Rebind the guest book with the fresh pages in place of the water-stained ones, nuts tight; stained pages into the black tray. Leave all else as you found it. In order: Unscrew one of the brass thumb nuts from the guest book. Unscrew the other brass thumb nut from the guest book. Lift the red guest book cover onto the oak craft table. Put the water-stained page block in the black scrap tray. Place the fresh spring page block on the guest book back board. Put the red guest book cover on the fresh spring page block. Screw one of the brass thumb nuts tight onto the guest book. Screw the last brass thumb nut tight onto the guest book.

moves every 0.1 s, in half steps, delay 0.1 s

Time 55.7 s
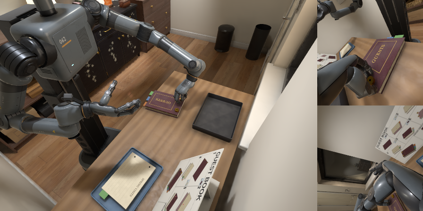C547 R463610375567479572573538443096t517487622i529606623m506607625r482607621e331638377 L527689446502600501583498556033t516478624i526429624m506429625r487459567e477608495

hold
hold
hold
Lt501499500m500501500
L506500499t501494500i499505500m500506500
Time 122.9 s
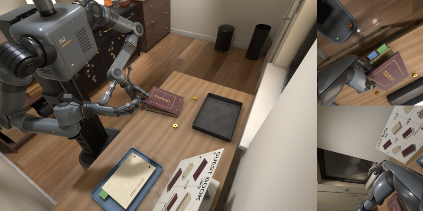C547 R463610375566479572573538443096t517487622i529606623m506607625r482607621e332638377 L476679442591519464518402493020t517464624i526428625m506427625r487460567e457620532

Lt499495500
Lt500495500
Lt501496498i500504499m500503499
Lt502484492i499510497m500509497r500500498
Lt504471483i499518495m500516494r500500497
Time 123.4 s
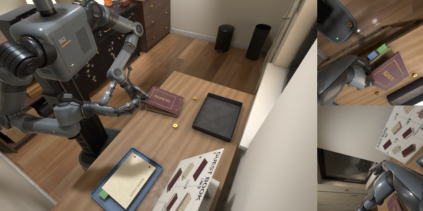C547 R463610375566479572573538443096t517487622i529606623m506607625r482607621e332638377 L476679442591519464518402493012t517458623i526430624m506429624r487460567e457620532

Lt506465477i498521493m500519492
Lt505472482r500500497
Lm500515494r500500497
Li498519493
Lr500500497
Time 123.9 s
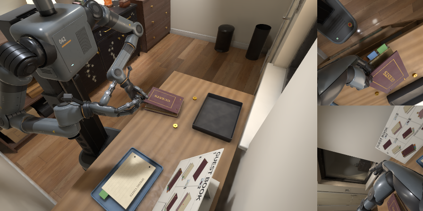C547 R463610375566479572573538443096t517487622i529606623m506607625r482607621e332638377 L476679442591519464518402493000t517449619i525434623m506435622r487459562e457620532

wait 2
Lr500499497
hold
L500500498
hold
Li498520493r500499499
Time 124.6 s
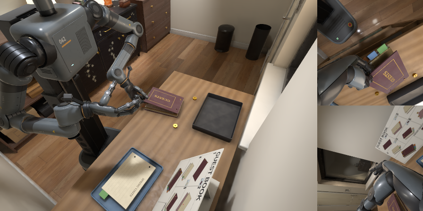C547 R463610375566479572573538443096t517487622i529606623m506607625r482607621e332638377 L476679441591519464518402493000t517449619i525434623m506435622r487459557e457620532

hold
hold
L500484500
L500468500499500496500
L500466502494500485500
L498472502491498477500
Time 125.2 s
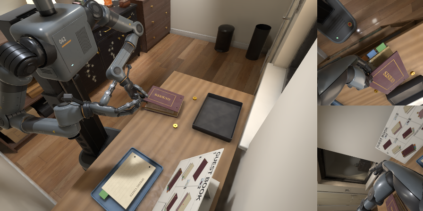C547 R463610375566479572573538443096t517487622i529606623m506607625r482607621e332638377 L476674441592515464514401495000t517449619i525434624m506435622r486458556e457619533

L498484502493498481500
hold
hold
hold
L499500520508500485500
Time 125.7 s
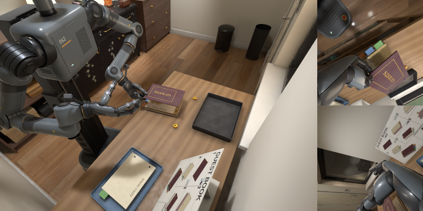C547 R463610375566479572573538443096t517487622i529606623m506607625r482607621e332638377 L476672441593506464506400498000t517449619i525434624m506435622r486458556e456620533

L498502542518498472500
L491506559521496469500e491502509
L488508567518496472500
L484512583515498478500
L482520596512500486500
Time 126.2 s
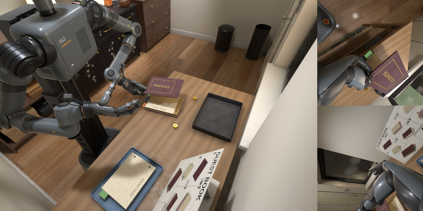C547 R463610375566479572573538443096t517487622i529606623m506607625r482607621e332638377 L474673455593491465484403484000t517449619i525434624m506435622r486458556e454620535

L491528602507504497500
L508536598499508508500
L531542589493508517500t506474483e498414552
L551546578489510523500e502410543
L567548568486510526500e502416531
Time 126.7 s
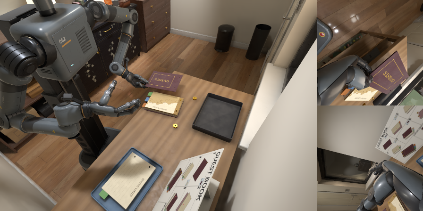C547 R463610375566479572573538443096t517487622i529606623m506607625r482607621e332638377 L476682480592496460488402484000t518449619i525434624m506436622r486458556e450605550

L568546562488510527500
L545528539493506517500
L516510514
L502500500
hold
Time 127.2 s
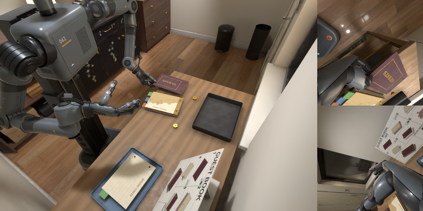C547 R463610375566479572573538443096t517487622i529606623m506607625r482607621e332638377 L487690491589506455503400491000t518449619i525434624m506436622r486458556e450591555

hold
hold
L500514498503500496500
L498528498505500495500
L498528498503498494500
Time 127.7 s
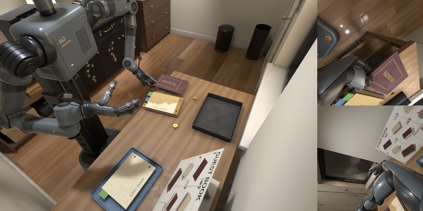C547 R463610375566479572573538443096t517487622i529606623m506607625r482607621e332638377 L487692490589506455501401490000t518449619i525434624m506436622r486458556e450592554

L500522500
L500516500
L498512500500500498500t504480489i499516495m500510496
L498508500t501493497i500505499m500504499
Lt500501500i500499500m500499500
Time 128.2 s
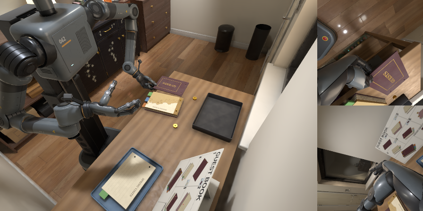C547 R463610375566479572573538443096t517487622i529606623m506607625r482607621e332638377 L487697490589504455499401489000t518449619i525434624m506436623r486458556e451598552

Lt500501500i500498500m500499500
Lt500501500i500498500m500498500
Lt500502500i500498500m500498500
Lt500509501i501494500m500494500r500501502
Lt499526503i501490501m500489501r500501505
Lt499525503m500491501r500500506
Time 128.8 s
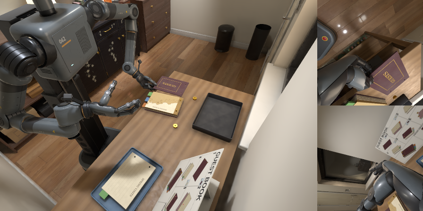C547 R463610375566479572573538443096t517487622i529606623m506607625r482607621e332638377 L487697490589504455499401489006t518454620i526430624m506432623r486458557e451599552

Li500496500m500496501r500501505
Li500501500m500501501r500501505
Li500503500m500503501r500501504
Lt500502500i500504500
Lr500500502
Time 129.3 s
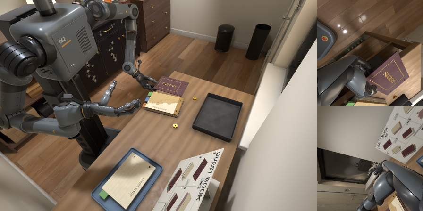C547 R463610375566479572573538443096t517487622i529606623m506607625r482607621e332638377 L487697490589504455499401489037t517478623i526424625m506425625r487460565e451599552

hold
hold
L480500511
L459500520500498500500
L450490511505490505500
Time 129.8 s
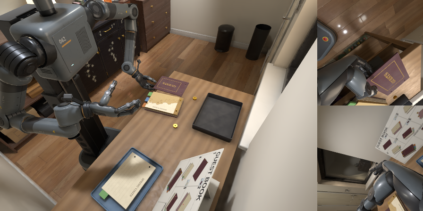C547 R463610375566479572573538443096t517487622i529606623m506607625r482607621e332638377 L484697492590504456499401489036t517479623i526427625m506427625r487460567e451599552

L453476491513482510500
L464468454519478523500e514506490
L473468421523478538500
L480470402519484551500
L480472404511494560500
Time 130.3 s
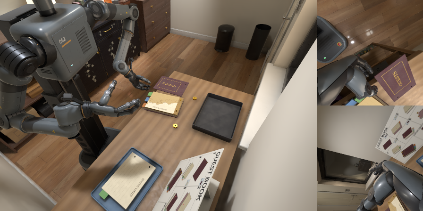C547 R463610375566479572573538443096t517487622i529606623m506607625r482607621e332638377 L474691482592528473522405476036t517480623i526427625m506427625r487460567e452600551

L478464430503502565500
L478458458495506562500
L487468480494504540500
L497486492496502516500
hold
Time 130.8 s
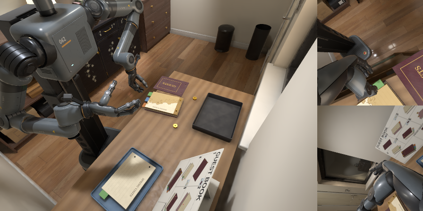C547 R463610375566479572573538443096t517487622i529606623m506607625r482607621e332638377 L469685469569567473562426475036t517480623i526427625m506427625r487460567e460591547

hold
hold
hold
L519518493505500511500
L538536485509500520500
L545534480507500519500
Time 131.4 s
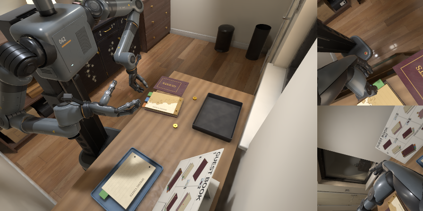C547 R463610375566479572573538443096t517487622i529606623m506607625r482607621e332638377 L471686469567569473564428475036t517480623i526427625m506427625r487460567e461591546

L541524484504500513500
L532512488503500507500
L525504492
L523500491
L520500491498500498500
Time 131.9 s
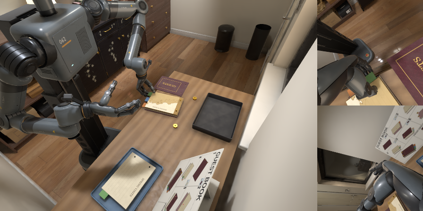C547 R463610375566479572573538443096t517487622i529606623m506607625r482607621e332638377 L481692465560577477571436472036t517480623i526427625m506427625r487460567e468591538

L511498495494500485500
L500494502490500472500
L491492505487498466500
L489492505485498465500
L492492503485500465500
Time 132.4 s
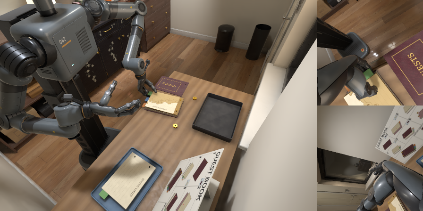C547 R463610375566479572573538443096t517487622i529606623m506607625r482607621e332638377 L483691464572564473560423476037t517480623i526426625m506427625r487460567e465594541

L492494503485500463500i500501500
L492496503487500464500
L492494503487500466500
L493494503485500463500i500501500
L495496503487500466500m500502499e481526503
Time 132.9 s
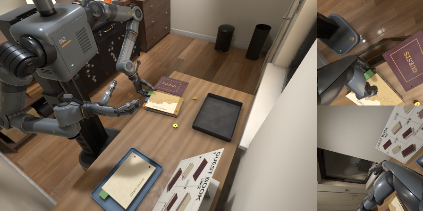C547 R463610375566479572573538443096t517487622i529606623m506607625r482607621e332638377 L481688465589531466529405489037t517480623i526426625m506426625r487460567e455604547

L496498501491500478500
Li500501500
hold
Lt500499500i500503500m500499500
Lt500496500i500505500
Li500501500
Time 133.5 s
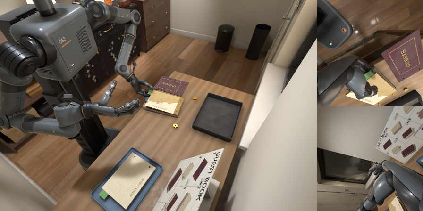C547 R463610375566479572573538443096t517487622i529606623m506607625r482607621e332638377 L480687465592517464516402494036t517480623i526427625m506427624r487460567e454606547

Li500499500
Lt500497500
Lt500497500
hold
Lt500497500
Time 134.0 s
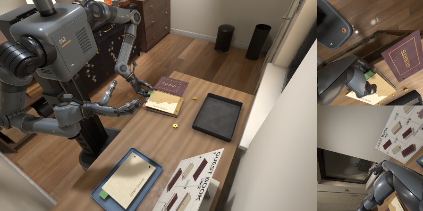C547 R463610375566479572573538443096t517487622i529606623m506607625r482607621e332638377 L480687465592517464516402494032t517475623i526427625m506426624r487460567e454606547

hold
Lt500498500
Lt500498500
hold
Lt500498500
hold
hold
Lt500498500
hold
hold
Lt500498500
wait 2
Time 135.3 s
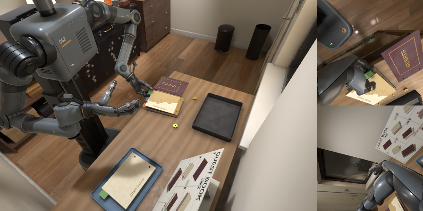C547 R463610375566479572573538443096t517487622i529606623m506607625r482607621e332638377 L480687465592517464516402494024t517467623i526427625m506426624r487460567e454606547

Lt499498500
hold
hold
Lt500498500
hold
hold
Lt500498500
hold
hold
Lt500498500
hold
hold
Lt500498500
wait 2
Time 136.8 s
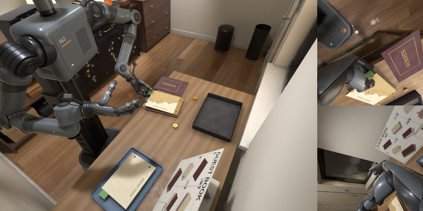C547 R463610375566479572573538443096t517487622i529606623m506607625r482607621e332638377 L480687465592517464516402494017t517460623i526427625m506426624r487460567e454606547

Lt500498500
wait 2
Lt501494497i500506499m500505499r500500499
Lt503479490i499514497m500512497r500500497
Lt505467480i498521494m500519493
Lt505469479i498519493m500517493r500500497
Lt505472481i498519493m500516493r500500497
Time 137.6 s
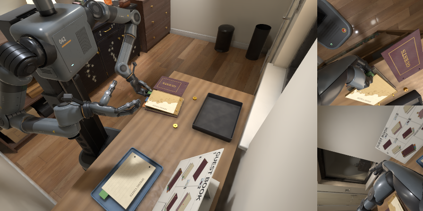C547 R463610375566479572573538443096t517487622i529606623m506607625r482607621e332638377 L480687465592518464516402494000t517448618i525433624m506433623r487459564e454606547

Lt506473482r500500497
Lr500500497
Lr500500497
hold
Lr500499497
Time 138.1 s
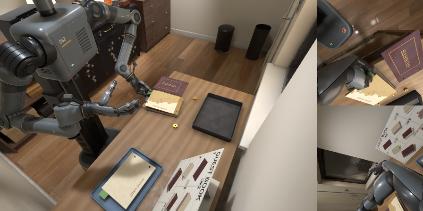C547 R463610375566479572573538443096t517487622i529606623m506607625r482607621e332638377 L480687465592518464516402494000t517448619i525434624m506433623r487459559e454606547

hold
L498498502497500493500
L498498502494500485500
L498498502494500483500r500499499
L498498502494500483500
L498498500492498483500
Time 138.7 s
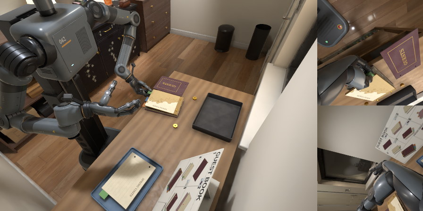C547 R463610375566479572573538443096t517487622i529606623m506607625r482607621e332638377 L480687465593508463507400497000t517448619i525434624m506432623r487458557e453608547

L498496500492500483500
L498486500494500487500
L498478502
L500468500
L500458500
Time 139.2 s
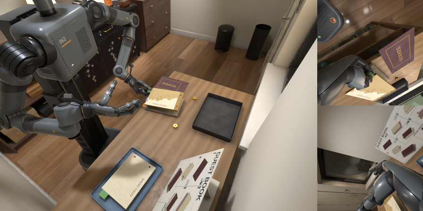C547 R463610375566479572573538443096t517487622i529606623m506607625r482607621e332638377 L479682465593497463497400501000t517448619i525434624m506433623r486458556e451609547

L502454500500500500500
L502456500500500502500
L500472498t508473482
hold
hold
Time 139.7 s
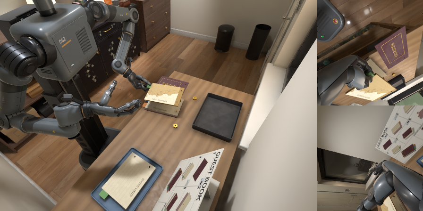C547 R463610375566479572573538443096t517487622i529606623m506607625r482607621e332638377 L479674465593499464499400501000t517448619i525434624m506433623r486458556e451604550

hold
L526492475500488500500
L552486451500474500500e536544447
L566484437500468502500t507472482i498520493m500517494
L566482435500466502500
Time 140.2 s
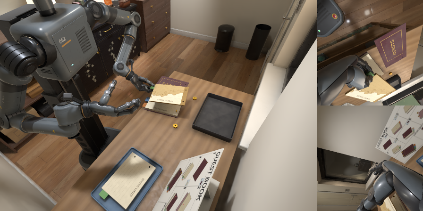C547 R463610375566479572573538443096t517487622i529606623m506607625r482607621e332638377 L487672459597499475499400501000t517448619i525434624m506433623r486458556e454609545

L564482436500466502500
L563482438498468502500t508471480i498521492m500517492
L563482440498468502500
L561482442498470502500
L538490463500480502500
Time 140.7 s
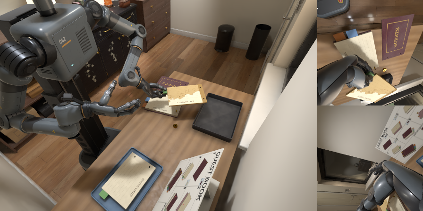C547 R463610375567479572573538443096t517487622i529606623m506607625r482607621e332638377 L504667444600501506501400501000t517448619i525434624m506434623r486458556e463621523

L512496488
hold
hold
hold
hold
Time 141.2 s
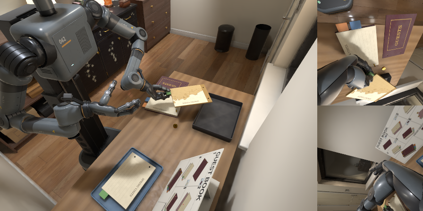C547 R463610375566479572573538443096t517487622i529606623m506607625r482607621e332638377 L507667441599502512502400501000t518448619i525434624m506434623r486458556e464623516

L500500498
L500500498
hold
hold
hold
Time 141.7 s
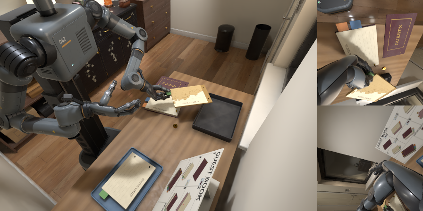C547 R463610375566479572573538443096t517487622i529606623m506607625r482607621e332638377 L508667441599502512502400501000t518448620i525434624m506434623r486458556e464623516

hold
L500498498e475526504
L500496498498500498500e444554508
L500498500e428564506
L500498502e423562499
L502498502e418560492
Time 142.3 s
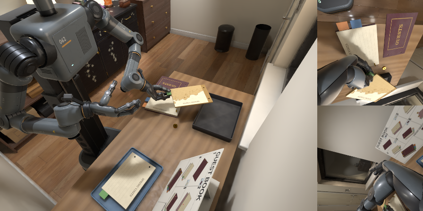C547 R463610375566479572573538443096t517487622i529606623m506607625r482607621e332638377 L508667440599502512502400502000t518448620i525434624m506434623r486458556e455632516

L502498500e415556486
L500496500499500496500e412550477
L500496500e409544471
Le408538462
L500498500e409532457
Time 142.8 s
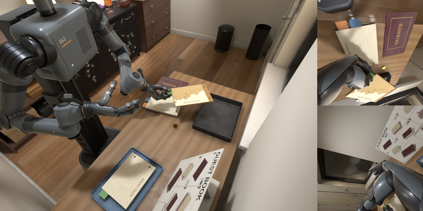C547 R463610375566479572573538443096t517487622i529606623m506607625r482607621e332638377 L508667441599502512502400502000t518448619i525434624m506434623r486458556e432646512

L500498502e425522459
Le459510476
hold
hold
hold
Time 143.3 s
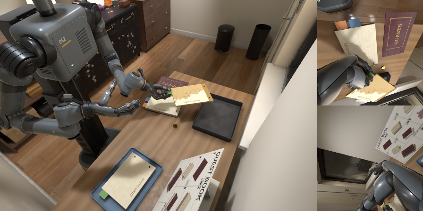C547 R463610375566479572573538443096t517487622i529606623m506607625r482607621e332638377 L508667441599502511502400501000t518448619i525434624m506434623r486458556e417651504

hold
R498500498 L500498502500498498500 B500500498
R496500497 L499498504 B500500496
R497500495500502500500 L501500504 B500500494
R495498495 L501500506 B500500492
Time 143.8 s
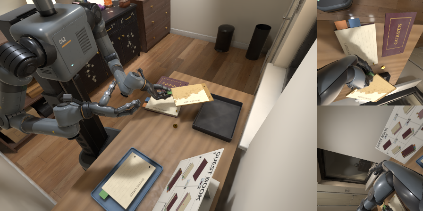C547 R463610374567479572573538443096t517487622i529606623m506607625r482607621e331638377 L508667441599502512502400501000t518448619i525434624m506434623r486458556e417651504

R495500495500502500500 L501500508 B500500490
R495500495 L498498512498498498500 B500500489
R495500495500502500500 L500498516498496498500 B500500488
L501500518500494500500 B500500486
R496500497 L501500520500494500500 B500500484
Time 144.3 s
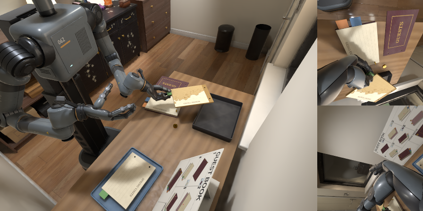C547 R459610370570480568570538439096t517487622i529606623m506607625r482607621e328637380 L507667439600501510501400502000t518448619i525434624m506434623r486458556e418651504

R497500495500502500500 L501498522500494498500 B500500483
R495500495 L502498529500494498500 B500500483
L504500531500494500500 B500500482
R496498499 L501500533500492500500 B500500480
R496498497 L501500533500492498500 B500500479
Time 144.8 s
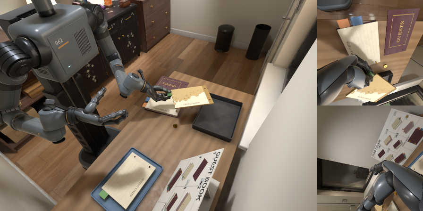C547 R453610364575480563565538434096t517487622i529606623m506607625r482607621e323637384 L507667437600502509502400501000t518448619i525434624m506434623r486458556e420650504

R497500495500502500500 L503500535500492498500 B500500478
R496500497 L503500537500492498500 B500500477
R496500499 L502498539498492500500 B500500476
L504498539498490500500 B500500476
R498500500 L504500541500490498500 B500500476
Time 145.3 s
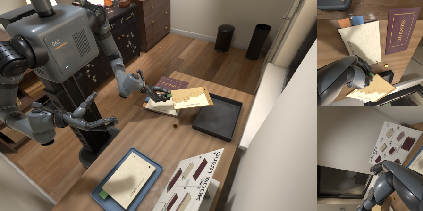C547 R444610357581480555559538428096t517487622i529606623m506607625r482607621e317637389 L507667436600502507502400501000t518448619i525434624m506434623r486458556e423650505

L504500543500490498500 B500500475
R498500500 L504500543500490498500 B501500475
R498500500 L504500545500490498500 B501500475
L504498545500490500500 B500500475
L504500545500490500500 B500500475
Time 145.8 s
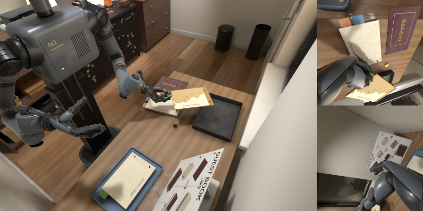C547 R434610350586480547551538423096t517487622i529606623m506607625r482607621e311636396 L507667435600501507501400501000t518448619i525434624m506434623r486458556e426648506

L502498545500490498500 B500500476
L502500545500490498500 B500500477
R502500500 L504500543498490498500 B500500477
L504500543498490500500 B500500477
R502500500 L504500541500490500500 B500500478
